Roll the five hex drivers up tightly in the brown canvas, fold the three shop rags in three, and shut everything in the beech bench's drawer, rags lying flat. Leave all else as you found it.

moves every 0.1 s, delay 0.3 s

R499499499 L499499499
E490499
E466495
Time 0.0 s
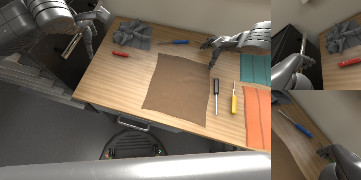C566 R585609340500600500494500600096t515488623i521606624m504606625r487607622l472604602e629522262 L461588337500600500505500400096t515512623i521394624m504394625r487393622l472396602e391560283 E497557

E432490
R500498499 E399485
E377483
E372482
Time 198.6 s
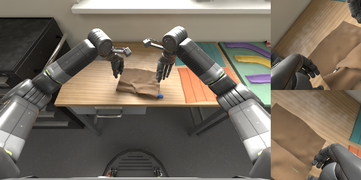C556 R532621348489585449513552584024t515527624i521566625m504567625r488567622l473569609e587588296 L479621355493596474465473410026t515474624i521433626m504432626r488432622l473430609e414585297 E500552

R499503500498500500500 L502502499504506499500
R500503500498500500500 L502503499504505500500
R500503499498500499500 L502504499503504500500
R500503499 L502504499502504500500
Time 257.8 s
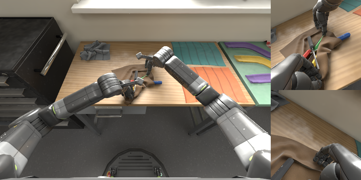C556 R520635376483599500500500600046t515517625i521578625m504577625r488578622l473579609e580598292 L496634329527595486500486401000t515460625i521446626m504449625r487449622l472447609e412605281 E500552

Lt501491497i499506498m501503499
Lt502481493i499511496m501506497
Rm500502501 Lt503474490i498515494m501508496
hold
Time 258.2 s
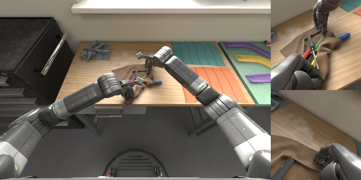C556 R520635376483599500500500600046t515517625i521578625m504577625r488578622l473579609e580598292 L496634329527595486500486401000t515458626i522449626m504452626r488453622l473451609e412605281 E500552

hold
L499498499t503476490i497515494
L498496499
L496493499
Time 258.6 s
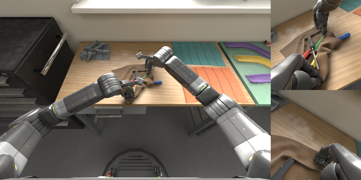C556 R520635376483599500500500600046t515517625i521578625m504577625r488578622l473579609e580598292 L496634329527595486500486401000t514455625i522450626m504452626r488453622l473451609e412605281 E500552

L495490500i494509496
L493489500501500500500
L492489500i495510495
L492488500503500500500i496512495e491492501
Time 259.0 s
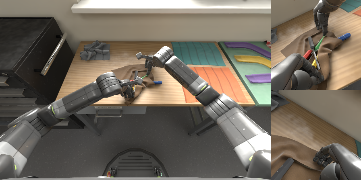C556 R520635376483599500500500600046t515517625i521578625m504577625r488578622l473579609e580598292 L495632329527595486500486401000t515452624i526454624m504452626r488453622l473451609e411604281 E500552

L492487500505500501500
L490488501506500501500t501506501i497497501m500498499r500496500l500496500
Rm499501501 L490488501507500501500m500498499
L490488501508500501500
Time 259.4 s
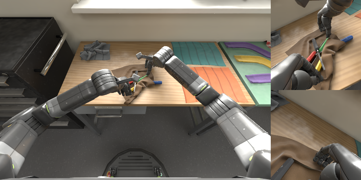C556 R520635376483599500500500600046t515517625i521578625m504577625r488578622l473579609e580598292 L492627329527596490500489401000t514451624i524452625m504452626r488453622l473451609e407601281 E500552

L491488500508500501500t501505501i500499501m500499500
L491489500507500501500t501505500
L492490500507500501500m499499500
Rm500502501 L493492501505500501500
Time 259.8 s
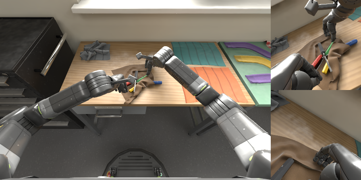C556 R520635376483599500500500600046t515517625i521578625m504577625r488578622l473579609e580598292 L488622330526597500500500400000t513453623i522450626m504449626r488449622l473447609e403600279 E500552

L496495500503500501500t501503500i501498500
Lt501502500
L500498499t500501500
hold
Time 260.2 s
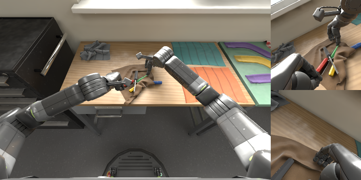C556 R520635376483599500500500600046t515517625i521578625m504577626r488578622l473579609e580598292 L485619331525597507500508400000t512454622i522451625m503450625r488449622l473447609e401599278 E500552

Li502496502
Rm500502500 L500499500t501501500i502495502
R501500499 L496498502500499501500t500508501i503490503m499495501r500494501l499495501
R501498500 L491497506499498502500t500520502i502482503m498484502r500489500l499487501
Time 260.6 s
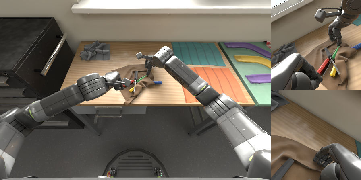C556 R520635376483599500500500600046t515517625i521578625m504577626r488578622l473579609e580598292 L484619331524597508500509400000t512455622i522454624m503448626r488449622l473447609e400598278 E500552

R501494500 L483495511498496505500t500526502i500480501m499481501r500478501l498481500
R501490500 L476494516497495507500i499482499m500482500r499483500l500487500
R501486500m500499500 L470492521497493509500t501510500i498487499m502491500r500490500l500489499
R501485500500498500500 L466492524496492510500i498494499m502496499r500496499l502494499
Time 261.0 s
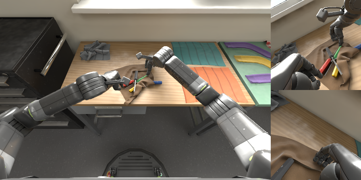C556 R520635376483599500500500600047t515517625i521578625m504578625r488578622l473579609e580598293 L481618333522597508502508400014t512467623i525439628m501437627r487441622l472438610e400597279 E500552

R500486499500496499500 L467492523495493510500t501501500i498499498l501496499
R499487498500493499500 L471493520496494508500t501500500e496484509
R496489496500490498500 L480494513498496506500m500500499
R495490495501488497500 L487496508498497504500
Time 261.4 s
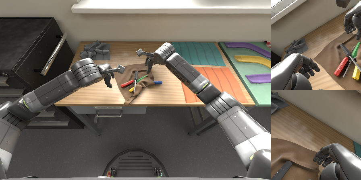C556 R520630376483599499498500600047t515517625i521578625m504578626r488578622l473579609e581596294 L468616342508600504511503401042t513482624i523424627m503425627r487426622l472424609e398591282 E500552

R493491494501486497500 Lt501499501i499501500m501501499
R493491495501485497500 L499498500
R494491495501486497500
R494491494501486497500
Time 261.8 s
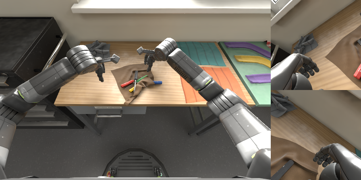C556 R519625375487599498483500599047t515517625i521578625m504578626r488578622l473579609e582593295 L459614347501600500517500401042t514482624i522425625m503425626r487425622l472423609e397587284 E500552

R494491493501485497500
R494492494501485497500
R494492494502486497500
R493492494502486497500
